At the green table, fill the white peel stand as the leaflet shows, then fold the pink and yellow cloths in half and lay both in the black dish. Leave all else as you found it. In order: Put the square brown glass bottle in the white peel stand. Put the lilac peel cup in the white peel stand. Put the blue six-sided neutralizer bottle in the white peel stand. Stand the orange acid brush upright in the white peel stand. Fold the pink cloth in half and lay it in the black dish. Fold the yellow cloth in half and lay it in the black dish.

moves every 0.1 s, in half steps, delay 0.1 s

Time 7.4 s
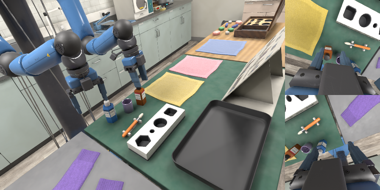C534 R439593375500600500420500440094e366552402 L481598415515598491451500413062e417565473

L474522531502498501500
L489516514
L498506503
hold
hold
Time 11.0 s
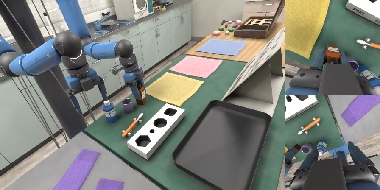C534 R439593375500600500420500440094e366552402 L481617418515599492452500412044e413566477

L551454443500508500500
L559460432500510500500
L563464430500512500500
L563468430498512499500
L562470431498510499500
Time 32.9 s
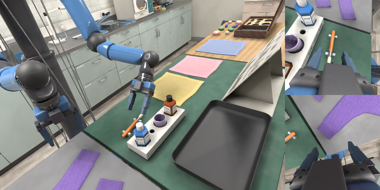C534 R420603350500600500420500440094e355556394 L475617387462570440416500554062e432561466

hold
L500502497500500500474
L496512489
L491524478
L486530472
L483532470
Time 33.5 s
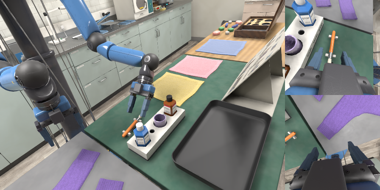C534 R420603350500600500420500440094e355556394 L474621384461570440416500554044e433560463

L485530474
L489522482
L494510491
hold
hold
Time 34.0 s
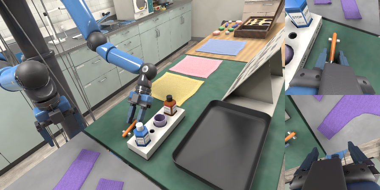C534 R420603350500600500420500440094e355556394 L471627379462570440416500554036e434559461

L499500502
hold
hold
L500498500500500500473
hold
L500500500
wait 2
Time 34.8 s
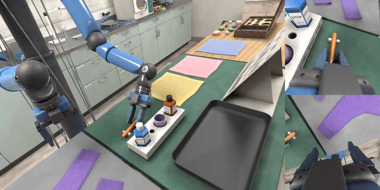C534 R420603350500600500420500440094e355556394 L471627379462570440416500554035e434559461

hold
hold
hold
L500498500500500500496
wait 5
L499482502501502496500
L500466500502506491500
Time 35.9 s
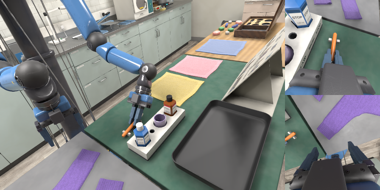C534 R420603350500600500420500440094e355556394 L471627379462570440416500554012e434559461

L502466501505512484500
L503474502506518475500
L504478501506522472500
L505478496506522472500
L508478496507522470500
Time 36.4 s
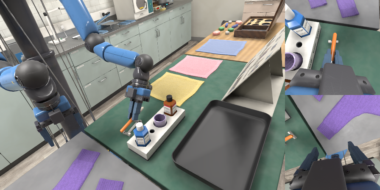C534 R420603350500600500420500440094e355556394 L472619379468579448425512565012e431560461

L508478496507520470500
L509478494506520472500
L509480492506522472500
L512478491506522472500
L512478491506520469500
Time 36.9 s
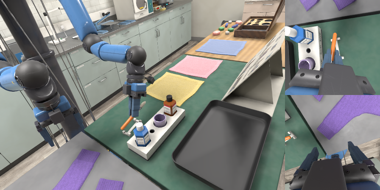C534 R420603350500600500420500440094e355556394 L474613377482589459445526579012e429560459

L513480490506520469500
L511482488506522472500
L512480487506522472500
L515480486507520470500
L515482486507520470500
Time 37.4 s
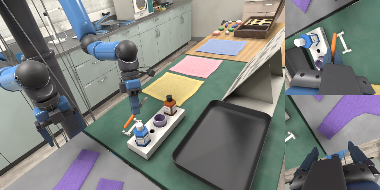C534 R420603350500600500420500440094e355556394 L478608374501594466471533590012e427560456

L515482486506520472500
L514482485504522471500
L514480485506522469500
L514482485507520470500
L515482484506520472500
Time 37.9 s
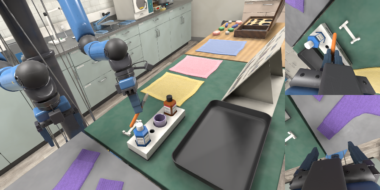C534 R420603350500600500420500440094e355556394 L482602370523593470502530595012e425559454

L516482482506520472500
L516482482506522469500
L516482482506522469500
L516484482506520472500
L516486479506520472500
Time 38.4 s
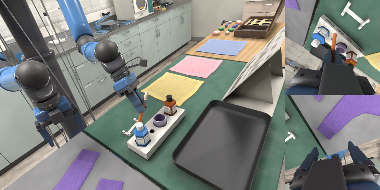C534 R420603350500600500420500440094e355556394 L486598365540586469527522594012e424559452

L516490479506522469500
L514498481506522469500
L512506484506520472500
L508510489504516478500
L504510495502512484500
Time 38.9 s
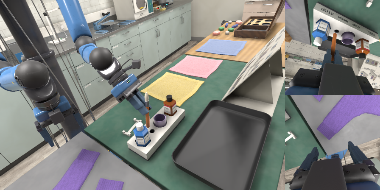C534 R420603350500600500420500440094e355556394 L491597360557574464550504586012e421560452

L500506500502506491500
hold
hold
hold
L502510501
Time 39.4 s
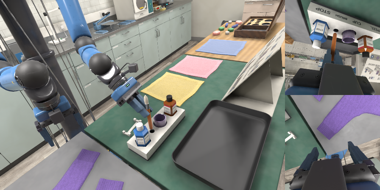C534 R420603350500600500420500440094e355556394 L491598359560571462554500584012e421560453

L503522502
L503536502
L502544501
L500538500
L500528500
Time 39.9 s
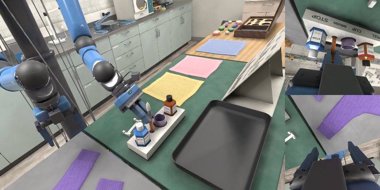C534 R420603350500600500420500440094e355556394 L492607360560571462553500584012e421560453

L499514502
hold
hold
hold
L500502500502500501513
hold
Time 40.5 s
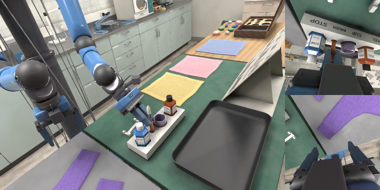C534 R420603350500600500420500440094e355556394 L492609360560570462554500584012e421560453

hold
hold
hold
hold
hold
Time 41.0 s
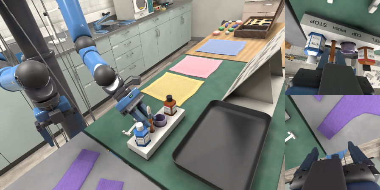C534 R420603350500600500420500440094e355556394 L492610360560571462554500584025e421560453

hold
hold
hold
L486484509
L472468517
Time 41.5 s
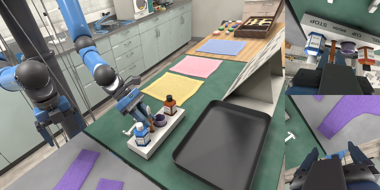C534 R420603350500600500420500440094e355556394 L490608360559571462554500584025e420561454

L472464517501492508500
L476466515502484517500
L480466510503480522500
R502500501 L481466508505478524500
R510494517 L482464507506478525500
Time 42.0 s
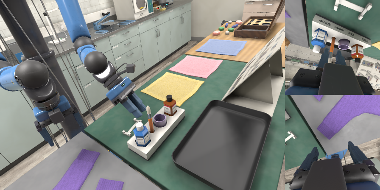C534 R420603350500600500420500440094e355556394 L484599364553580472541505591025e420560453

R516488535 L484460505505478524500
R524482551 L482460507505478524500
R528480559 L484462508505480524500
R525482554 L489470504504484518500
R517488538 L492478501503488512500
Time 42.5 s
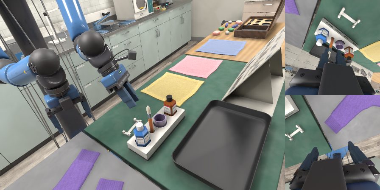C534 R426598363500600500420499440094e357556399 L479589366539591484521508597025e424556445

R510494517 L494488501502494507500
R502498504
hold
hold
hold
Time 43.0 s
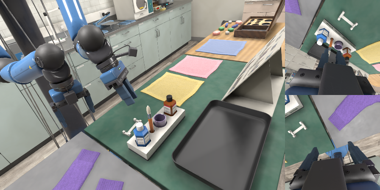C534 R427598365500600500420500440094e358556400 L479587365536592486518508598025e425555443

B503504506
B507512516
R504500501 B512521528
B517530538
B521537548
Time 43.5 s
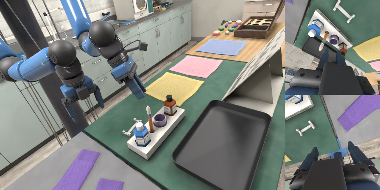C534 R439597370500600500424500435094e366556401 L491586374538592488513507599025e431555447

B524543556
B526547562
B527551567
B528552569
B528553570
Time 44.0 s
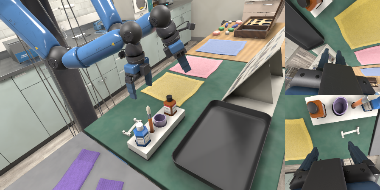C534 R495598404500600500443500418094e417556415 L543587421539592498487507599025e467555478

B528552569
B526550566
B525545560
B522540553
B519534546
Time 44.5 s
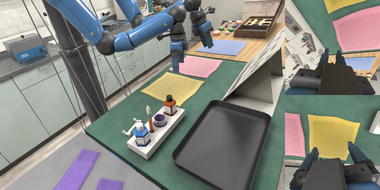C534 R533598443499600499463499407094e451556434 L576588471538592507465508593025e487555506

B515527536
B511518525
B506509514
hold
hold
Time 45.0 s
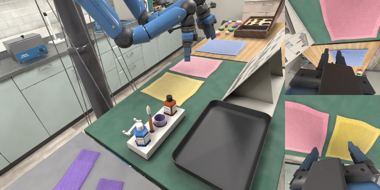C534 R547598464499600499473499404094e470556449 L587588496537592510455508589025e496555524

hold
hold
hold
hold
R504504508500490500460 L500510510498496503521 B500500500
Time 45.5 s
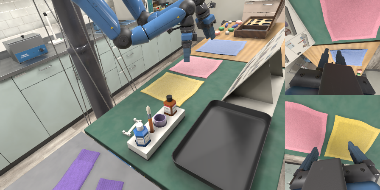C534 R546598463500600500473500404094e469556449 L586587495537592511456508589025e496555524

R502506511500480500460 L495516516497492508500
R502508514500472500460 L492524521494488511500
R504512518500466500500 L492528527492486514500
R506514522500464500460 L494534535492484517500
R508512523500466500470 L495536536492484517500
